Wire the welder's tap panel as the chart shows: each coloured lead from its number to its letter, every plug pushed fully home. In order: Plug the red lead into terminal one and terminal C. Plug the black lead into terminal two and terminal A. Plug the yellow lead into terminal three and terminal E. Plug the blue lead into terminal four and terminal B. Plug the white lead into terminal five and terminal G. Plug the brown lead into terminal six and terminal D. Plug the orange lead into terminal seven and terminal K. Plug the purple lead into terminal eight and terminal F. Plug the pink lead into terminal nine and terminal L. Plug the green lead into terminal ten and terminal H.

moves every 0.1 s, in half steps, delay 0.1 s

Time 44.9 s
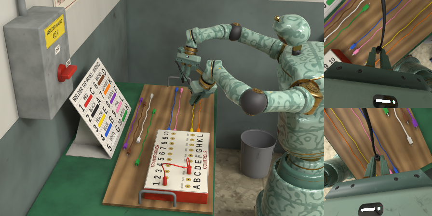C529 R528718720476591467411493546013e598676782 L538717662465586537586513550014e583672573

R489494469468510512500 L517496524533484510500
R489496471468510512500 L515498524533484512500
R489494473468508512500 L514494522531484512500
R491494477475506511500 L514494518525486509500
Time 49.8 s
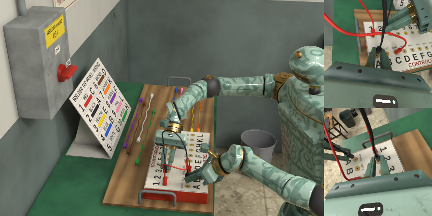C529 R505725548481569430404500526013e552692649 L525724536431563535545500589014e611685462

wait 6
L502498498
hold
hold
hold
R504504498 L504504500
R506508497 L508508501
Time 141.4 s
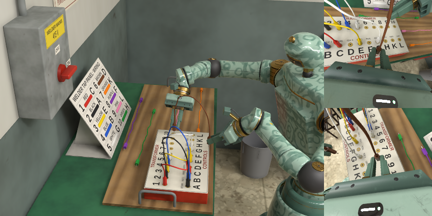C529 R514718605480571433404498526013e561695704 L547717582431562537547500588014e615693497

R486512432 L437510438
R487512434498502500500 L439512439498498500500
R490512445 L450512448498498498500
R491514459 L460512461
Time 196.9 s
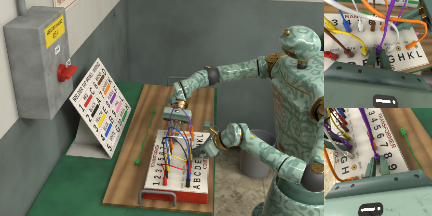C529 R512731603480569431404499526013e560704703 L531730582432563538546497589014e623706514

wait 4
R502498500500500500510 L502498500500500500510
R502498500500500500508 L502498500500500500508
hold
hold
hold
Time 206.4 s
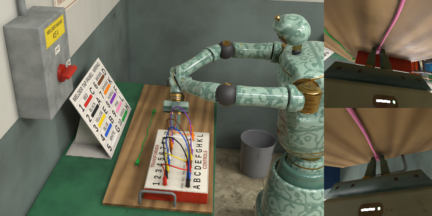C529 R529742746511572568401500516013e583687746 L517742643493578438599500488014e568688622

R500468486473502505500 L504466515526500499500
R500460480469502507500 L510460519532496502500
R499460478467504508500 L517460524536492504500
R499462476467506510500 L521462527536488506500
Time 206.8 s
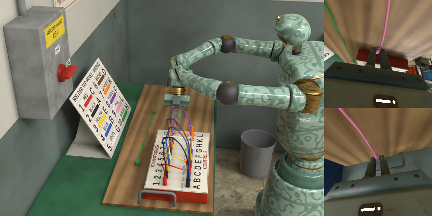C529 R529736743509584554402499518013e584682752 L518736646493588453599503490014e568684616

R499466476466508512500 L525464529533484508500
R499466474468508512500 L527466529533482510500
R499466474468510512500 L529466529533482510500
R499468474468510512500 L529468529535482510500
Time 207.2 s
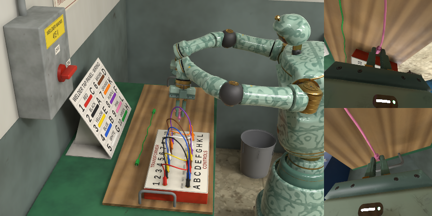C529 R528728738503595532403495524013e587677759 L524728652490597476599511503014e569679606

R499468474466508512500 L527466531535482510500
R499468474466508512500 L527466531533482510500
R497468473468510512500 L527468531533482510500
R497474471468510512500 L528474533535482510500
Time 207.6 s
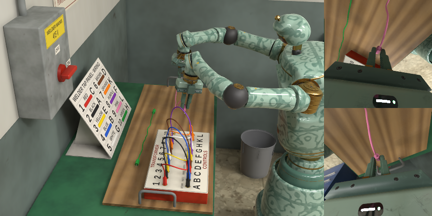C529 R528722732495600508405493532013e590676767 L529721659484599499597516520014e571677597

R497482470468508512500 L530482534533482510500
R497490470468508512500 L532490536533482510500
R497494470468508512500 L532494538533484512500
R498494468468508514500 L532494538533484512500
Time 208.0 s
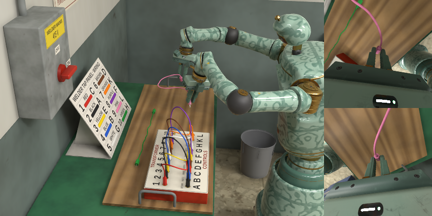C529 R527719726486598486408492540013e592678773 L536718666475595520592516537014e573679589

R498494468466508514500 L534494538535482510500
R497494470466508512500 L534494536535482510500
R498496468468508512500 L532496536533484512500
R498496466468508512500 L532496538533484512500
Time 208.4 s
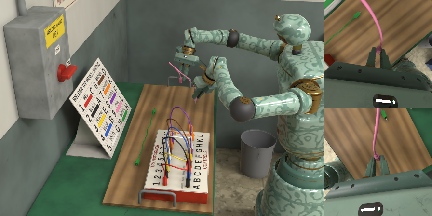C529 R526718719475590464412494547013e595685780 L543717674464585539584513552014e575684583

R498494468468508512500 L534494538533484510500
R497494470468508512500 L532494538533484510500
R497494470468508512500 L530496536531484512500
R499496474475508511500 L527496529525486509500
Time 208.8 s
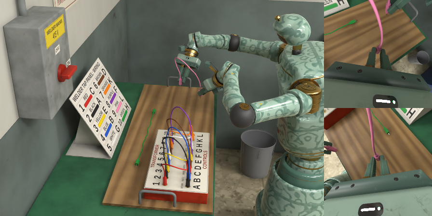C529 R525717712464577447415498553013e598692784 L549716682452570552576505565014e576689582

R500496482483504508500 L518496520517492506500
R501496490489502505500 L511496511510496503500
hold
hold
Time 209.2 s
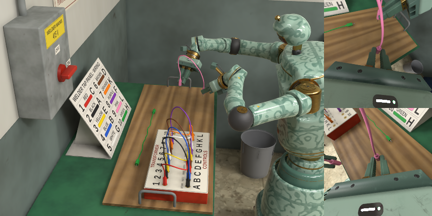C529 R525716708459568440417500556013e601697786 L552716686446562557572500569014e575693583

hold
R500500500
hold
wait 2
B500501504
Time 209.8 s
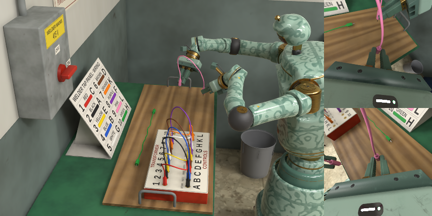C529 R525716708459568440417500556013e601698786 L552716686446562556572500569014e575694584

B501507516
L502500498502500500500 B503515534
B504521549
B504525560
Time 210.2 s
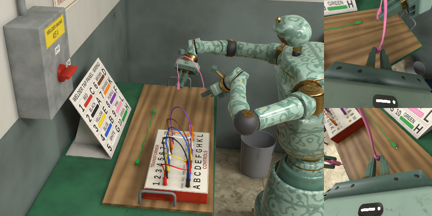C529 R521716694463568437413500550013e594698779 L551716673442562553567500574014e579694575

B504527565
B504527563
B504524556
B504519544
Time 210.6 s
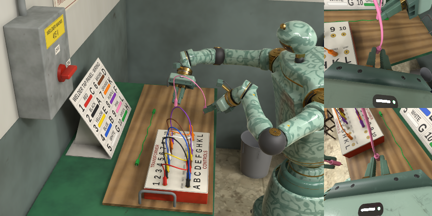C529 R518717652476569431406500533013e574698750 L550716637433562541552499585014e596694547

B503511527
hold
hold
hold
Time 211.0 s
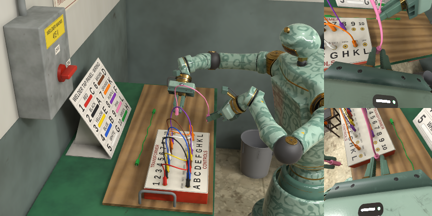C529 R518716637480569430404500527013e565698735 L551716625431562537547499588014e606694534

R502498498
hold
hold
hold
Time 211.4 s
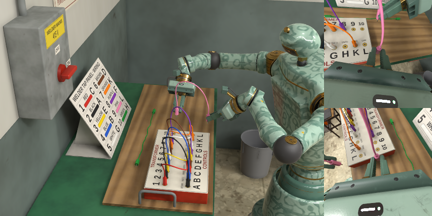C529 R518716637480568430404500527013e565698735 L551716625431562537547499589014e606694534

R498502484 L490502497
R494506463 L477504491
R489514436502500498500 L459510485
R485518418504500498500 L448514480500500498500
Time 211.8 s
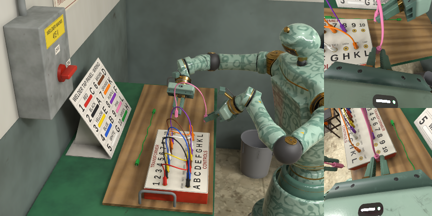C529 R517718632481569430404500527013e564698732 L548716624431562537547500588014e606695535

R485518418 L448518480
R488518430502502500500 L455516485
R491514453 L473512491
R495510473 L485510494
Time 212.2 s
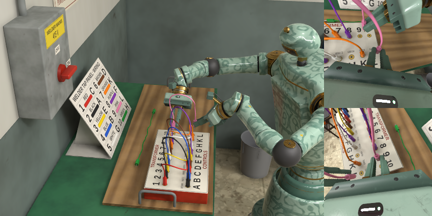C529 R514722616482571432404501527013e561698715 L537720620432563537547499588014e606698535

R499508490500500500500 L494510497
R502510496 L500510500
L502508500
R502502500 L502504500
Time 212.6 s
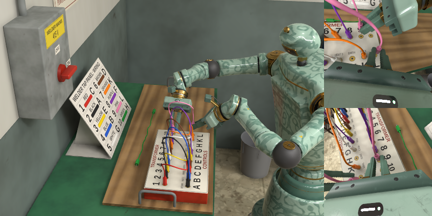C529 R513724613482571432404501527013e561699711 L536722620431563537547499588014e606699535

hold
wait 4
R500500498 L502498498
hold
R502498498 L502498498
